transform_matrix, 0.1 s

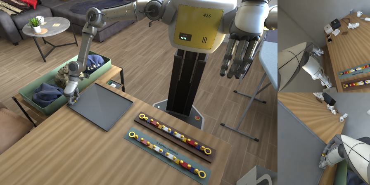R 495 -644 9, 1 0 -100, 100 -3 1, 1, tips 18 40 121, 18 67 123, 7 47 70, -11 45 62. L 580 127 582, 0 0 -100, -100 0 0, 104, tips 9 10 133, 25 -112 135, 6 -113 135, -11 -113 131. Base. Camera 1056 45 863, -66 -27 -71, -37 93 -1
right matrix: 0.030 1.000 0.006 0.495 1.000 -0.030 0.003 -0.644 0.003 0.005 -1.000 0.009; gripper: 0.001; thumb: 0.018 0.040 0.121; index: 0.018 0.067 0.123; middle: 0.007 0.047 0.070; ring: -0.011 0.045 0.062
left matrix: 0.000 -1.000 -0.002 0.580 -1.000 0.000 0.001 0.127 -0.001 0.002 -1.000 0.582; gripper: 0.104; thumb: 0.009 0.010 0.133; index: 0.025 -0.112 0.135; middle: 0.006 -0.113 0.135; ring: -0.011 -0.113 0.131
base: 0.000 0.000 0.000

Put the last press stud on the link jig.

right matrix: 0.030 1.000 0.005 0.495 1.000 -0.030 0.002 -0.644 0.002 0.005 -1.000 0.011; gripper: 0.000; thumb: 0.018 0.045 0.120; index: 0.019 0.062 0.121; middle: 0.007 0.048 0.068; ring: -0.011 0.046 0.060
left matrix: 0.000 -1.000 -0.002 0.580 -1.000 0.000 0.000 0.127 0.000 0.002 -1.000 0.582
